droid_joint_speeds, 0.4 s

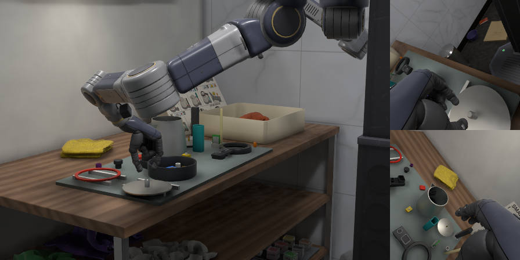R joints 76 78 -58 110 85 -87 6, 439 -298 332, 0 0 -100, 92 39 0, 96, tips 15 -12 123, 21 106 124, 4 106 125, -13 107 122, -28 104 102. L joints 51 65 -90 73 104 -85 -100, 441 196 79, 3 -4 -100, 48 87 -2, 13, tips 16 -27 124, 15 -66 126, 7 -44 74, -10 -40 66, -21 -39 59. Torso joints 673. Base. Camera -445 1311 456, 54 -82 -20, -83 -55 -1

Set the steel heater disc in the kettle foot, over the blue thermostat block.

[0.00, 0.00, 0.00, 0.00, 0.00, 0.00, 0.00, 0.00, 0.000, 0.000, 0.000, 0.000, 0.000, 0.000, 0.000, 0.000, 0.000, 0.000, 0.000, 0.000, 0.000, 0.000, 0.000, -0.02, -0.03, -0.02, -0.08, -0.03, 0.00, 0.03, 0.86, 0.000, 0.000, 0.000, 0.000, 0.000, 0.000, 0.000, 0.000, 0.000, 0.000, 0.000, 0.000, 0.000, 0.000, 0.000, 0.000, 0.000, 0.000, 0.000]
